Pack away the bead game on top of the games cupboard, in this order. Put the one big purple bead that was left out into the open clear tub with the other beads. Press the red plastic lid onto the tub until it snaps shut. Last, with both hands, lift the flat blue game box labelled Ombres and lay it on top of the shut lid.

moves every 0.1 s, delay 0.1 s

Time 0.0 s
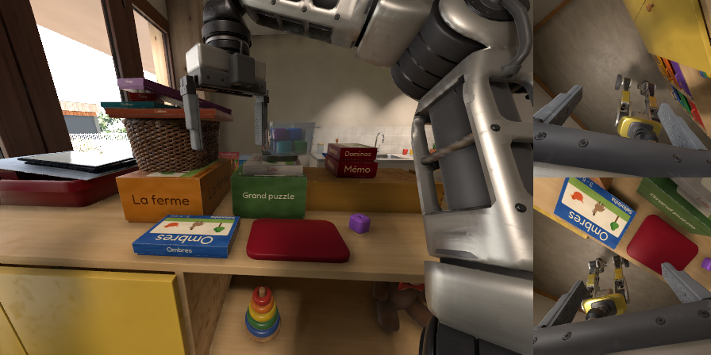C516 R486508325500600500575500567110e550480304 L404508251500600500575500566110e417480185

hold
R500497500 L500497500
R500490500e500491500 L500490500e500491500
R500482500e500482500 L500482500e500482500
R500478500e500478500 L500478500e500478500
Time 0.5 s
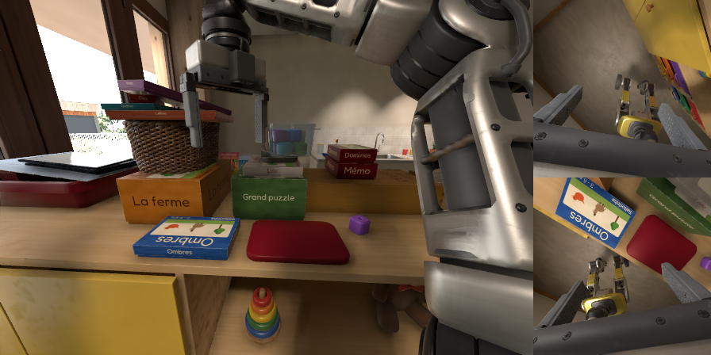C516 R486508325500600500575500567110e550481304 L404508251500600500575500566110e417481186

R500479500e500479500 L500479500e500479500
R500483500e501481501 L500483500e499481499
R500492500e501489501 L500492500e499489499
hold
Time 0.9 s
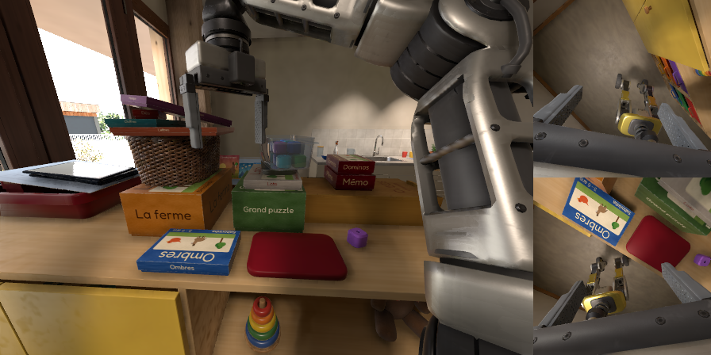C516 R486508325500600500575500567110e550480304 L404509251500600500575500566110e417480185

hold
hold
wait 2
R500501501
R501504502499499501500
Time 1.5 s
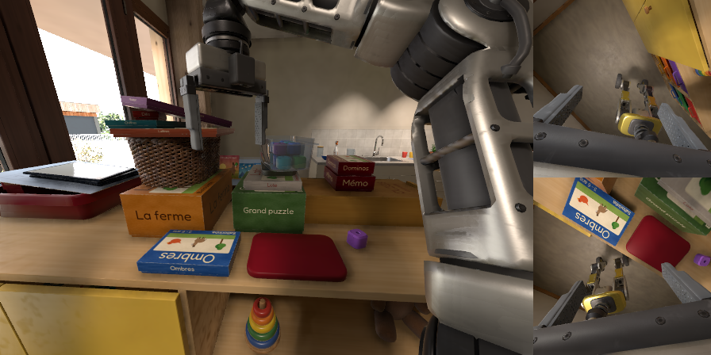C516 R486508325500600500575500567110e550480304 L404508251500600500575500566110e417480185

R503507503498498501500
R504509504497497502500e507510513
R504512505497496502500e510515518
R506515506496495503500e512517519
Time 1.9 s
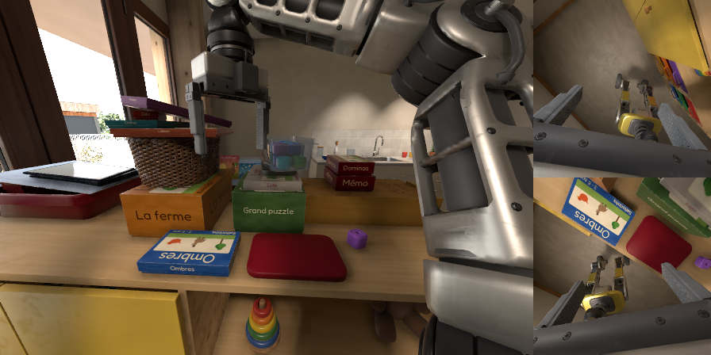C516 R487511326498600498573503569110e552483307 L404508251500600500575500566110e417480185

R507517507496495504500e515520519
R509519508496495505500e517524520
R510520508496495506500e519528520
R511521509496495508500e522532520
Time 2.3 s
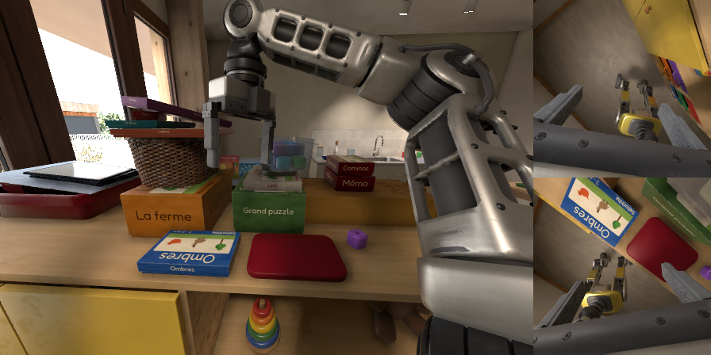C516 R491519329492599491566512574110e560494318 L404509251500600500575500566110e417480185

R513522510497496509500e524536518
R516522510498497509500e526539515
R519522510499499510500e528541511
R520522511500500511500e530542506
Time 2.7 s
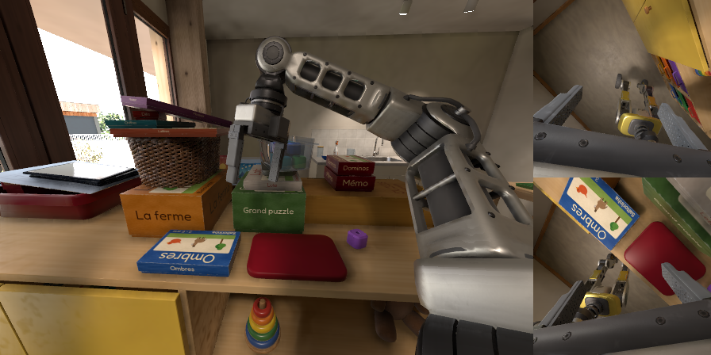C516 R497529334480597486560523577110e572511324 L404508251500600500575500566110e417480185

R523523511502502511500e532543500
R526522511503504510500e532544495
R528521510504506510500e531543490
R531520510505508509500
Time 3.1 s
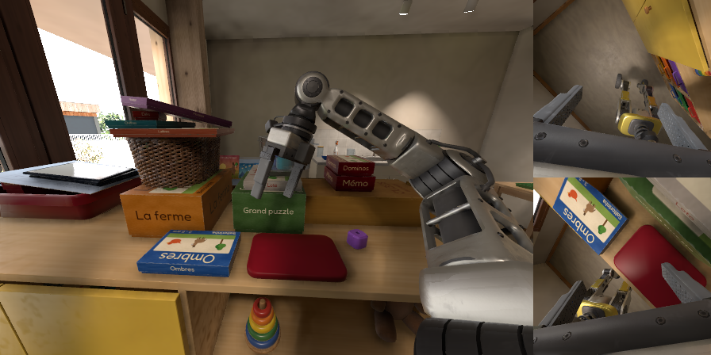C516 R507538338464593490558531575110e585530322 L404508251500600500575500566110e417480185

R534519510507510508500
R536517508508511507500
R537516507508512505500e529531469
R538514505509513502500e528525464
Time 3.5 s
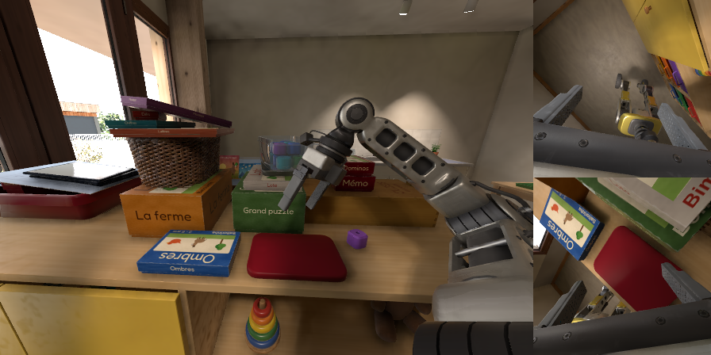C516 R522546342452588506566531569110e599545311 L404508251500600500575500566110e417480185

R540513503509514500500e524519462
R539510501509514499500e521518462
R538508499509514498500e518512461
R537507497509513496500e516508460
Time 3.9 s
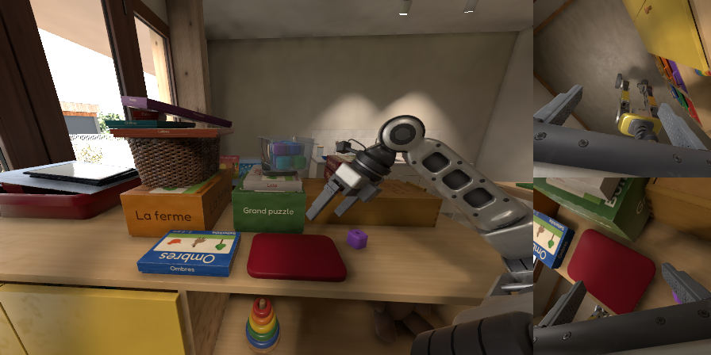C516 R539551343456585528579522558110e608552294 L404508251500600500575500566110e417480185

R534504495509512495500e513505462
R531503495508511495500e509504467
R527502495506510495500e506502473
R523501494505509495500e505499475
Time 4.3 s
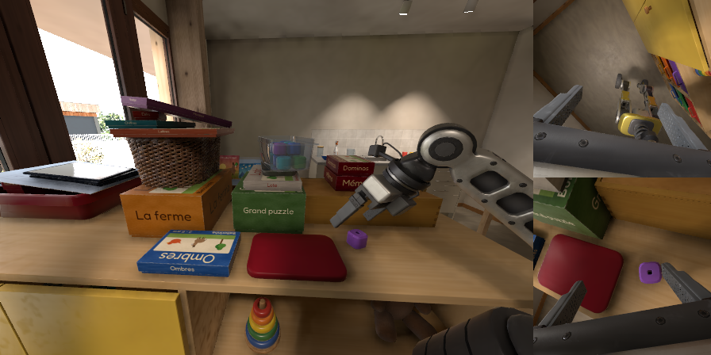C516 R553553341468583546589510545110e613554279 L404508251500600500575500566110e417480185

R519500494505507495500e504498477
R515499495504506496500e502499484
R510499497502504497500e501498491
R506500499501502498500e501499494
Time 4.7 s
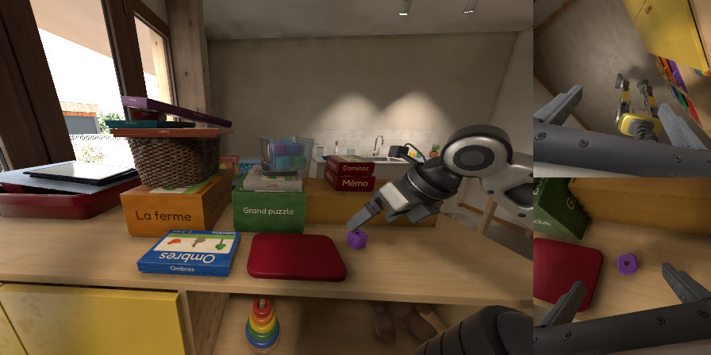C516 R561553339478581554593501536110e614554272 L404508251500600500575500566110e417480185

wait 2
R500500500
hold
R500501501500500500480
R498507504
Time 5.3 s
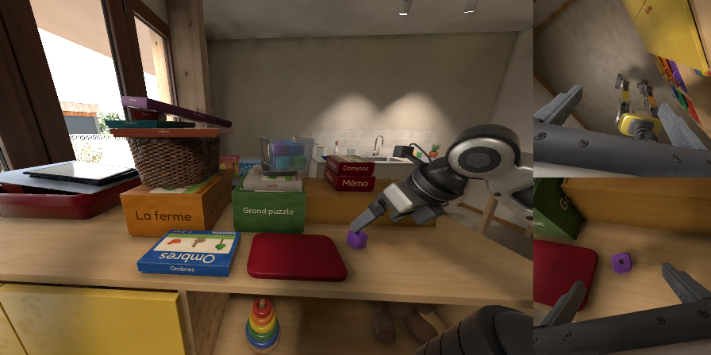C516 R562553339480581555594500535110e614554271 L404508251500600500575500566110e417480185

R496514509500500500460
R494522514500500500472
R493527518
R494527517
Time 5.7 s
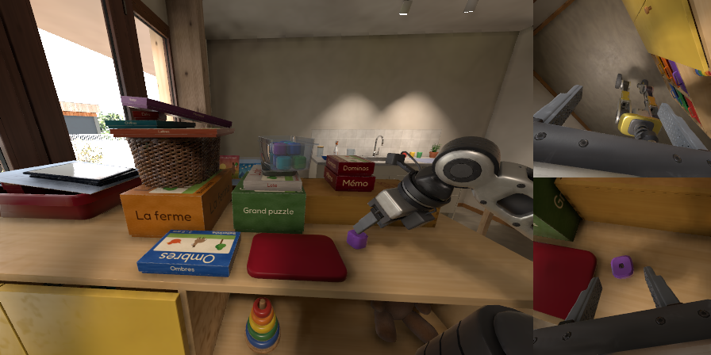C516 R560560344480581554594500535062e614554270 L404508251500600500575500566110e417480185

R495523515
R496517512e499502505
R496512508
R498506504
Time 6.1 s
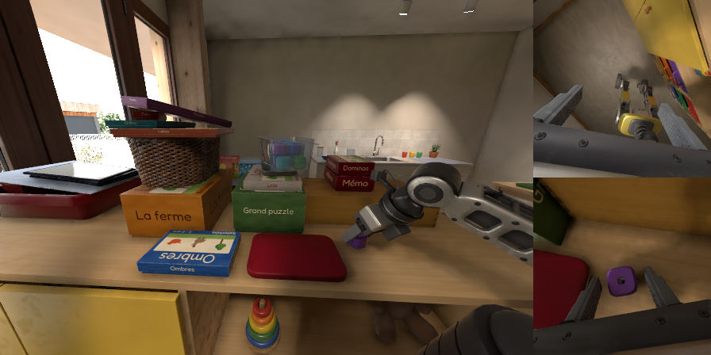C516 R558569350480581554594500535062e614554272 L404508251500600500575500566110e417480185

hold
R500500500
hold
R500500500500500500460
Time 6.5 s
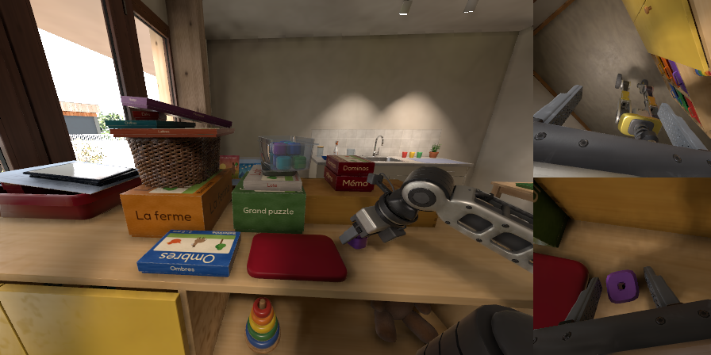C516 R557570350480581555594500535062e614554272 L404508251500600500575500566110e417480185

R500500500500500500460
R500500500500500500460
R500500500500500500490
R500498500500500500490
R500488500502501501490
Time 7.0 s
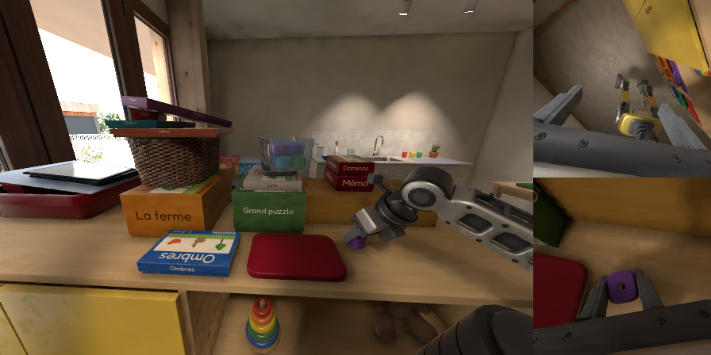C516 R557570350480581555594500535037e614554272 L404508251500600500575500566110e417480185

R500476501504501501500
R498462502507502502500
R496453504510502503500e498499516
R490450506511502503500e496495525
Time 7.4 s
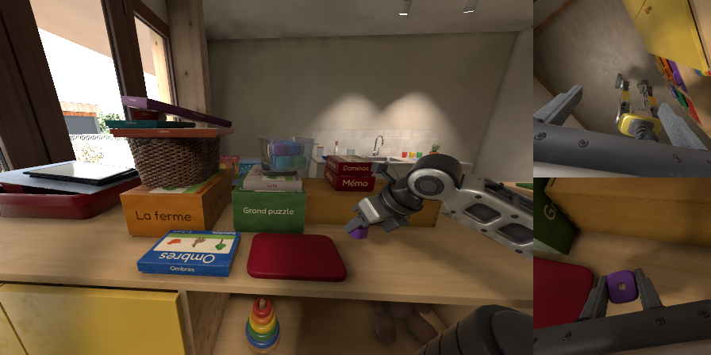C516 R557561351479578560594500533037e614553274 L404508251500600500575500566110e417480185

R483451508510502503500e494490534
R476454511510503503500e490484541
R472456513510503503500e486483545
R470456513510502503500
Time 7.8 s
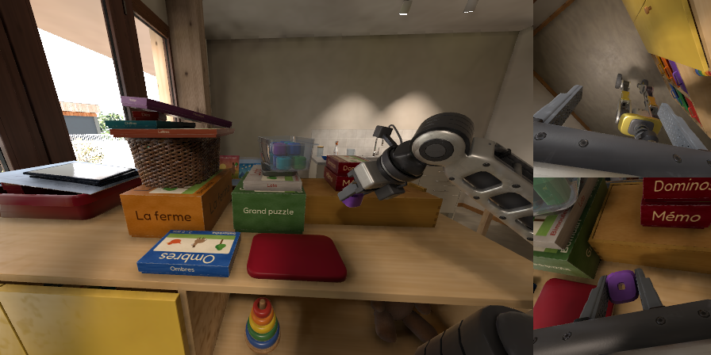C516 R549537355479565573596499529037e609547293 L404509251500600500575500566110e417480185

R470456512511502503500
R470456512511503503500
R469456512511503503500
R469456513510502503500
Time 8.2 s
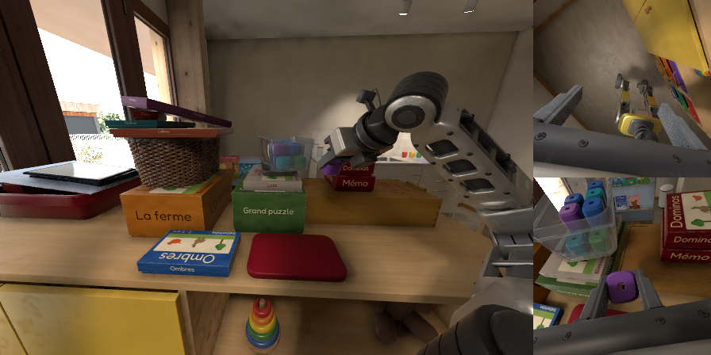C516 R536518360479552582597499525037e597539313 L404509251500600500575500566110e417480185

R470457513510502503500
R472461516508502502500
R473469522503502501500e462481524
R476482531492501498500
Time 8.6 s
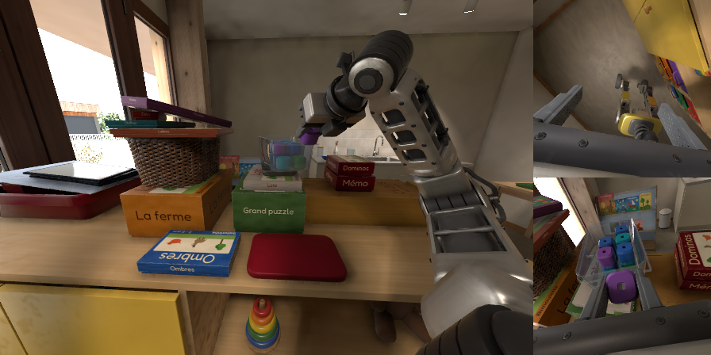C516 R523501366480542588597500523037e579532327 L404509251500600500575500566110e417480185

R479492536482500496500
R483499532481500496500e464479511
R488501523486500497500e479481503
R496501512493500498500
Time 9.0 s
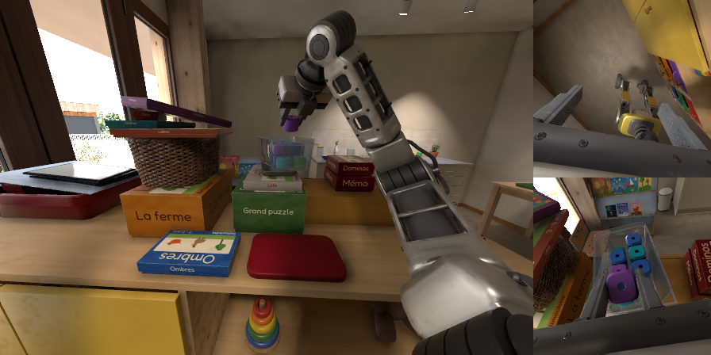C516 R515498380483562577598500522037e565522332 L404509251500600500575500566110e417480185

R500500504
hold
hold
R500508500496500500500
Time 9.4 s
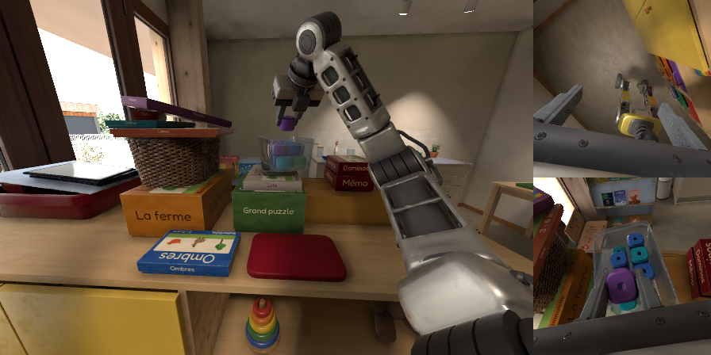C516 R514498382484565574598500522037e564521332 L404508251500600500575500566110e417480185

R500516500492500499500e504498498
R500524500488500497500e507496496
R501529499486499497500e505499498
R500531499488499497500e502504501
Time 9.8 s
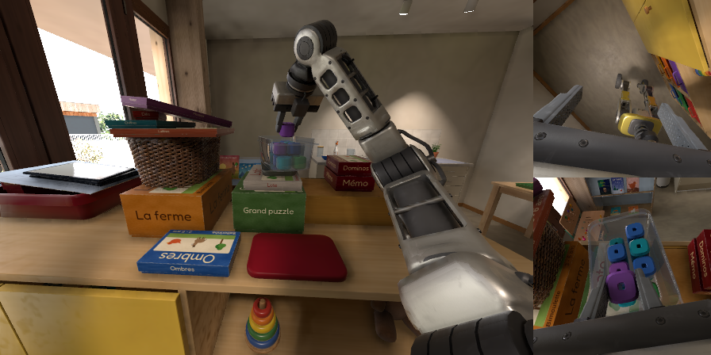C516 R514504382485572567598500522037e565521331 L404508251500600500575500566110e417480185

R500529500491500498500
R500522500495500499500
R500514499498500500513
R500509500
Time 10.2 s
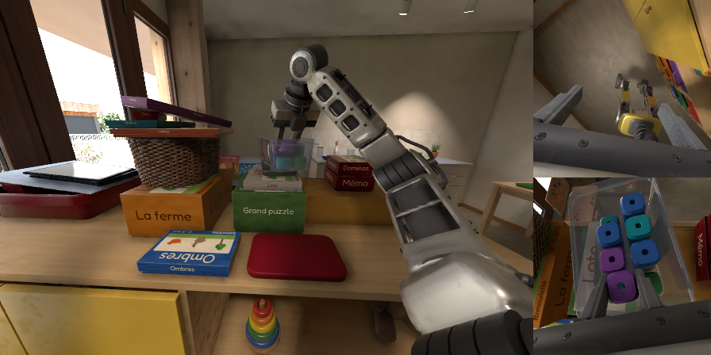C516 R514516382487581557597500522037e567524332 L404508251500600500575500566110e417480186

R500502500
hold
hold
hold
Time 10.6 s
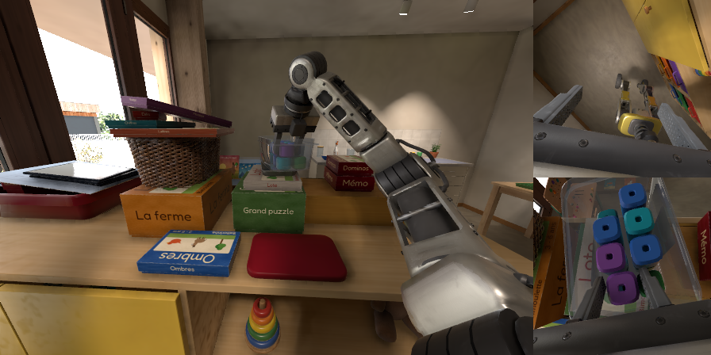C516 R514518382487582556597500522050e568525331 L404508251500600500575500566110e417480185

R501492497501500500500 L510506506503500497496e493505497
R502483492503500500500e501491497 L521514512507499493487e485511494
R503473486504500501500e503484494 L531522518511499488500e477519491
R504469481504500501500e504481492 L540527523515499485492e470526491
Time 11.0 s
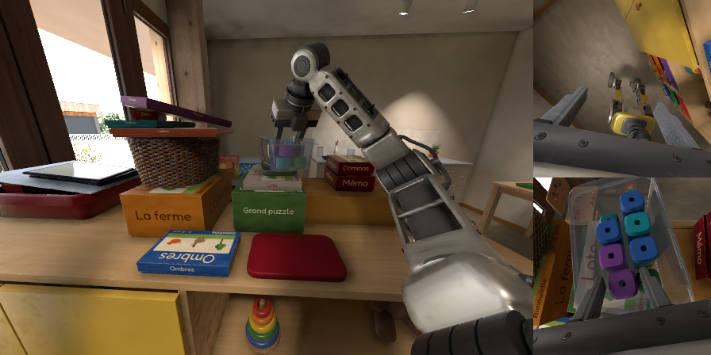C516 R515511378486579559597500522050e568521330 L411514256509599509574487566097e411485183

R505475478505500501500e508486491 L545529526516499484500e469530493
R505488476507500501500e515495491 L545528526516499483491
R507508473508500502500 L545528526516499483500
R507524470508500502504 L546527527517499483492
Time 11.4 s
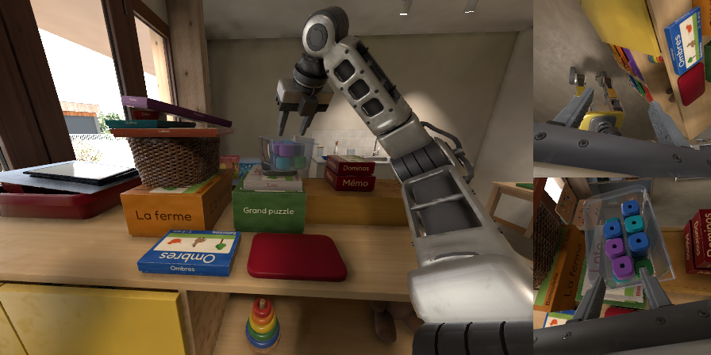C516 R517506368485573567597500522050e574519327 L430526267531590532566455561080e401495181

R506535470 L545528527517499483500
R503540473498501500509 L544528526517499483491e488516503
R500545477487502498500 L544527526517499483500e490513508
R498548479478503496510 L544527526516499483492e490513516
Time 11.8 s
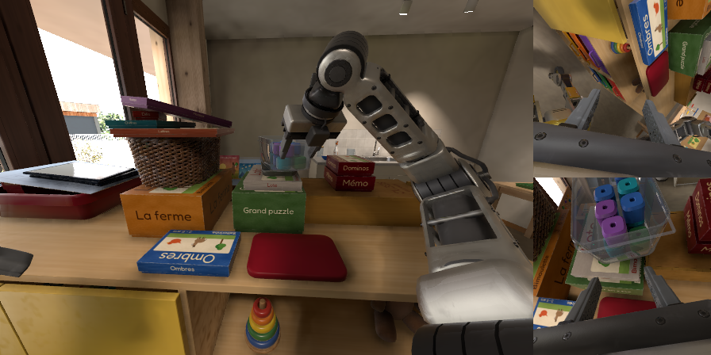C516 R519522356486575565598500521063e582527324 L450538278551569552550428547063e396502182

R497549480475503496500e501504500 L543527526516499483500e490513525
R497548481475502496509 L543527526517499483491
R497547480475502496500 L543526524517499484500
R497547480475503495506 L542526524516499484492
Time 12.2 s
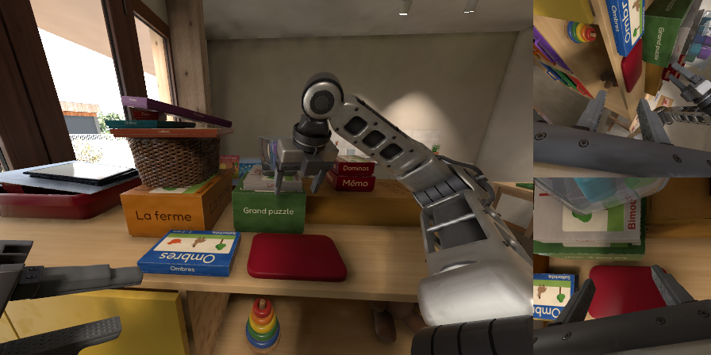C516 R518543348493594534599501517082e582530325 L468549289563541566530409528046e392507196

R497547483479503496500 L540527524516499484500
R498546487484502497500 L538530524516499484500
R500538493491501499500 L532535523514498487500
R500528498497500500500 L526538522510499490500
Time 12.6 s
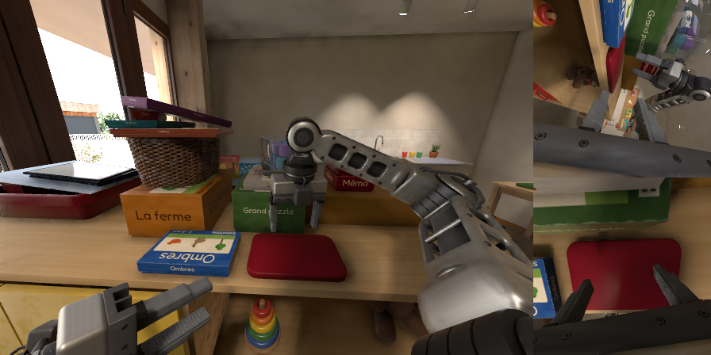C516 R517562342499599511599500513088e584535324 L484561299568511573507401508038e393523222

R500515500 L520534518507499494500
L513525513505499496500
L507514506503500498500
hold
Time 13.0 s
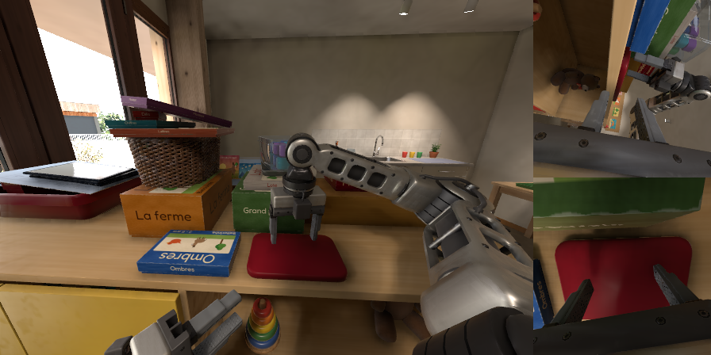C516 R517566342498599510599500514088e585536324 L490572304568500574500400500038e396538232

L500501500
hold
R500500500
R499502500 L501500502
R499505500 L503500504
R500509500 L505500506
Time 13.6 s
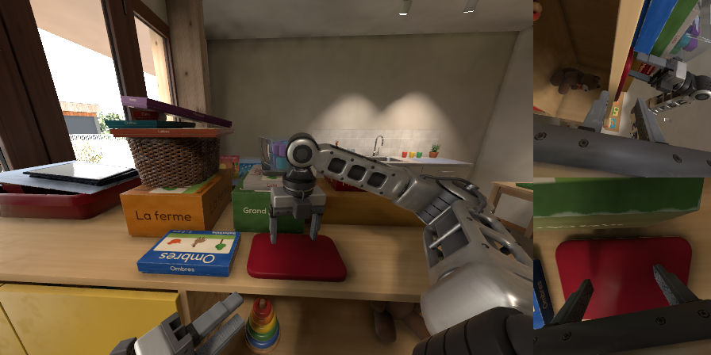C516 R517566342498599511599500514088e585536324 L490572305568500573500400500038e397540233

R501511500 L506500507
R500510500 L507500507
R500507500 L507500508
R499504494 L507499508
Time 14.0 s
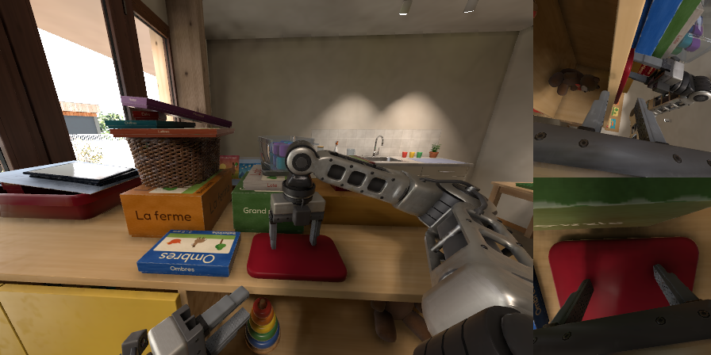C516 R517570342498599511599500514088e585537324 L493572308568500573500400500038e398541236

R499504487 L506500508500500500497
R498504477 L507500507500500500497
R498504472 L507500507
R498504474 L505500507
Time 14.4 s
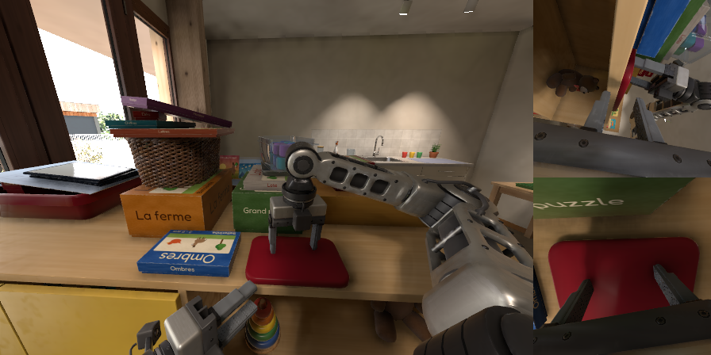C516 R516570336498599511599500514088e586537323 L496572311568500573500400500035e402541240

R498504481 L504500505
R499504489
R500504495
hold
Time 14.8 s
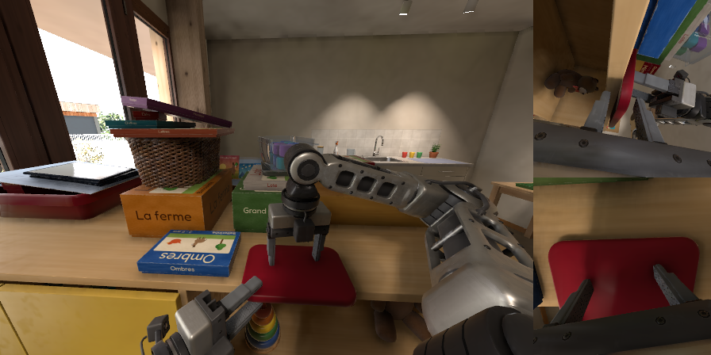C516 R515570329498599511599500514088e585537324 L497572313568500573500400500035e403541241

hold
L500500501500500500475
L501500502
hold
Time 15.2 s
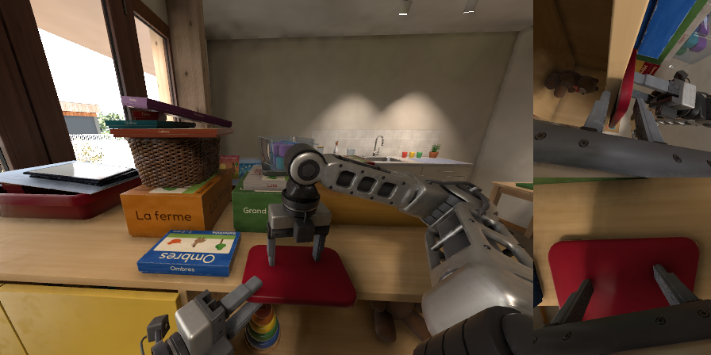C516 R515570329498599511599500514088e585537324 L497572313568500573500400500030e403541241

R501502499
R503494498499499505500
R508484498497498510490 L501500501500500500496
R521481497492494513500 L501497500
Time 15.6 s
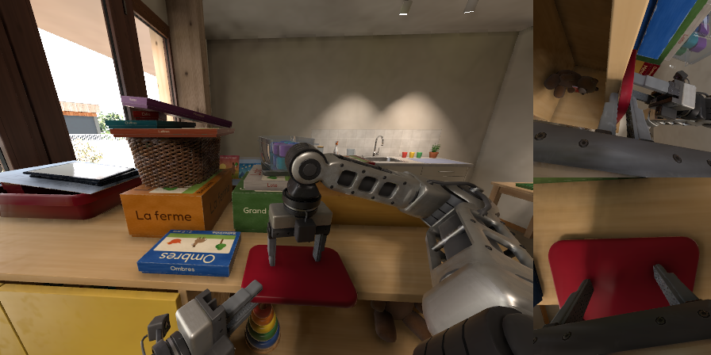C516 R516568329494599510599505515088e589538320 L498572313568500573500400499014e403541241

R534484495486489515481 L500493500
R543485495483485516500e532527462 L500488500e499496499
R544484494483484516490 L500485500e499488498
R540483493484485516500 L498483499
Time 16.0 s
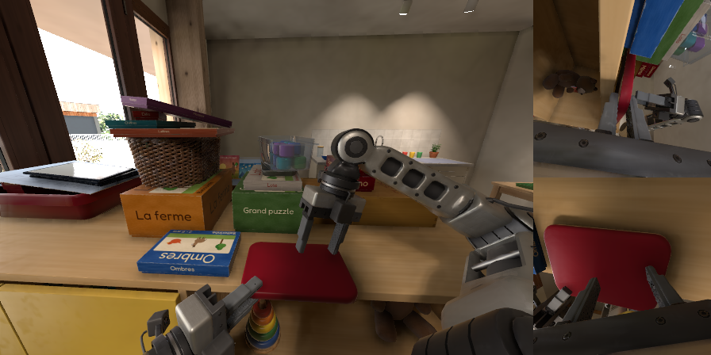C516 R531561327472595487591531527057e602548306 L498568313568500574500400500014e403538241

R533483492486487516500e512509479 L497483497500500499500
R517483492490496516500e511502480 L495484496500500496500
R501483493494506516496e510502480 L493485495500500494500
R491482493496510517500 L490485494500500493500
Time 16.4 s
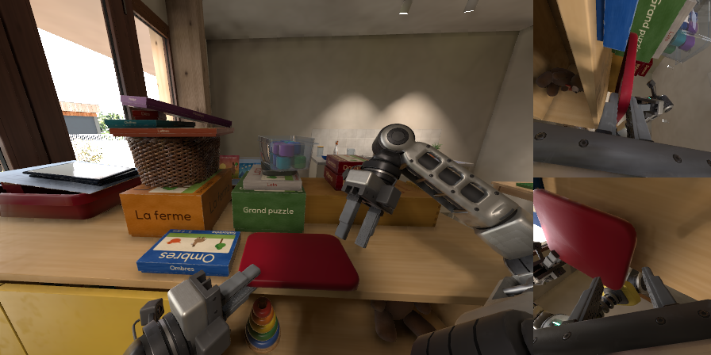C516 R542553324452582468577557529053e607551296 L496561312568498573497400500014e400534238

R488481492497511518497 L489485493500499492500
R488481492497511518500 L490485493500499492500
R489480492497511518500 L490486493500499493500
R490479492497512518500 L490485492500500493500
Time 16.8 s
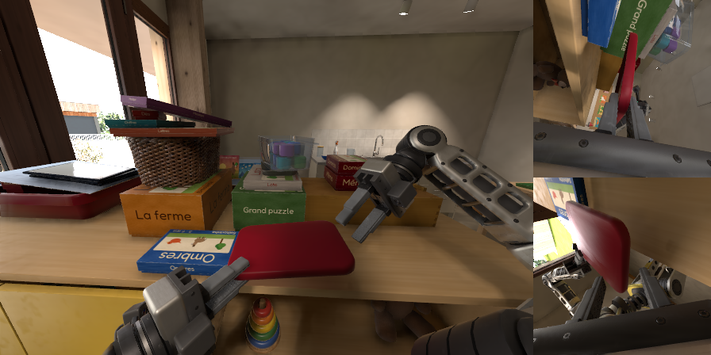C516 R537545320428564474563576515050e610556288 L492555309566491574486401500014e396536232

R491479492498512518495 L489485492500500492500
R491479492498511518500 L490485492500500492500
R492479493498511518500e498521481 L491486493500499493500
R494482495499509514500 L493489495500499494500
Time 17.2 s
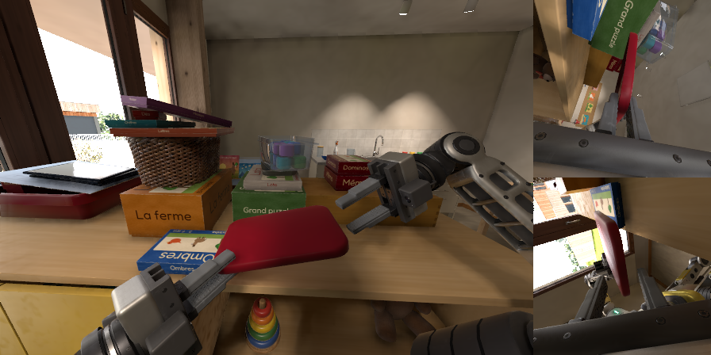C516 R533536317410542486542591503045e611564279 L487548306565484574475403501014e392539226

R496487497499507510500 L494492497500500496500
R498494498499504506500 L497496498500500498500
R499498499500501502500 L499498499
R500500500
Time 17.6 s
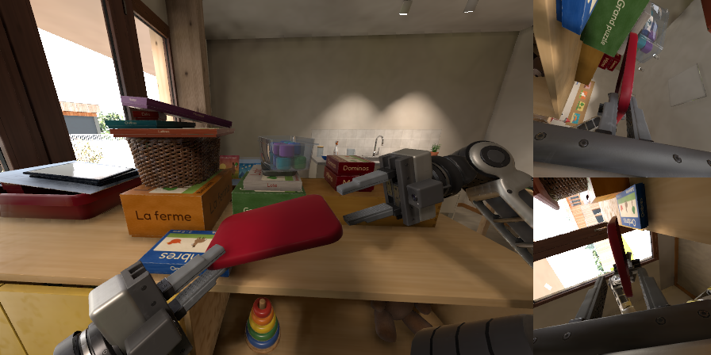C516 R532532316405530494530595499045e610567276 L485546304563481575471404501014e391540225

hold
R499501500500500500496
R496502500
R491503499500500500495
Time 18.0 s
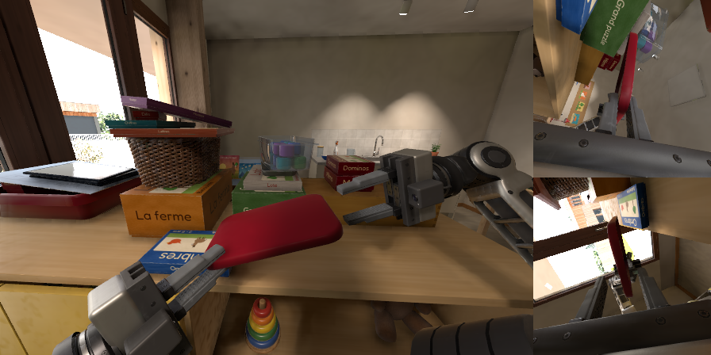C516 R532532316405530494530595499041e610567276 L485546304563481575471404501014e391540225

R485504498
R481505498
R483505499
R488504499
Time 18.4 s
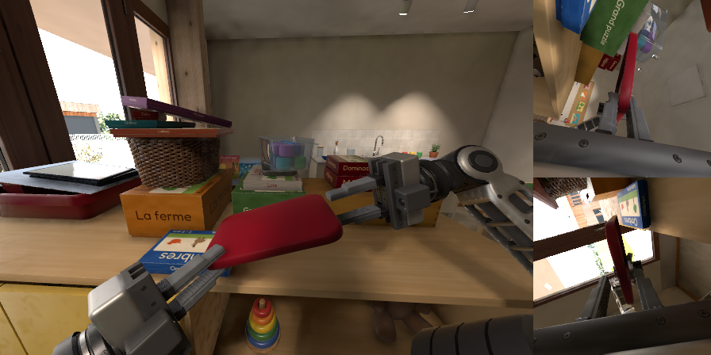C516 R525534315405530494530595499036e610566277 L485546304563481575471404501014e391539225

R494502499
R498501499500500500474
R499500500
hold
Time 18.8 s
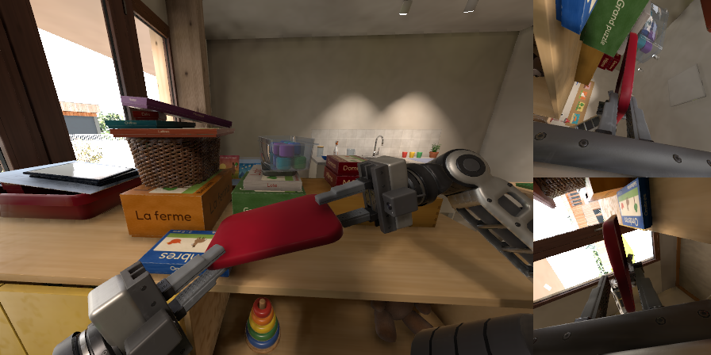C516 R522534315405530494530595499016e610566277 L485546304563481575471404501014e391539225

R499500500
hold
R500500500500500500496
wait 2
L500500500500500500537
hold
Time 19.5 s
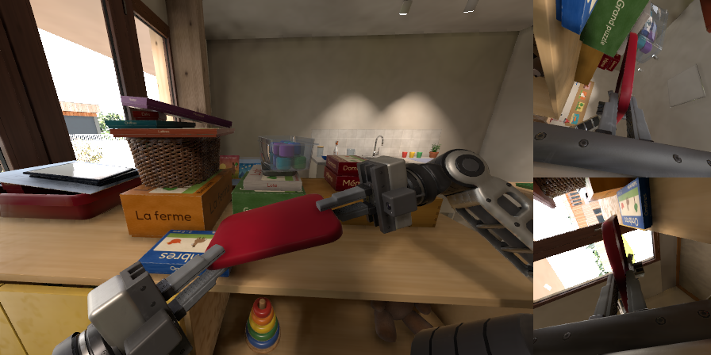C516 R522534315405530494530595499013e610566277 L485546304563481575470404501014e391540225

hold
hold
L492502491
L478506476
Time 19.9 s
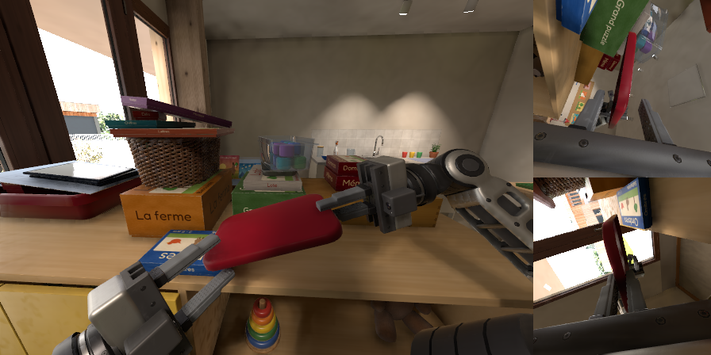C516 R522534315405530494530595499013e610566277 L485546304563481575471404501051e390540223

R500495502500501501500e501500500 L464510471500500501500e480513448
R500487505500503501500e500497507 L456511479500499502500
R502478511500506502500 L452511493499497504500
R503468517501508504500 L448511503499496506500e495501460
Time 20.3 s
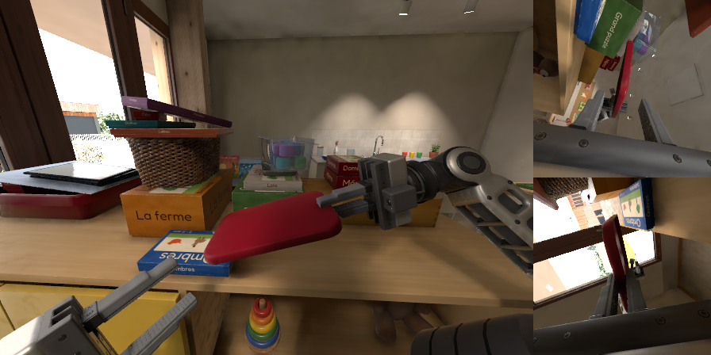C516 R523531316404529497529596498013e610564280 L469550294563482576473404500051e384546201

R504461519502509506500 L446510506499496507500e497486470
R504460519502509506500 L446510507500496507500e499476479
R504460519501509505500 L446510507500497506503e500477484
R503460520501509505500 L446510508499497506500e501479489
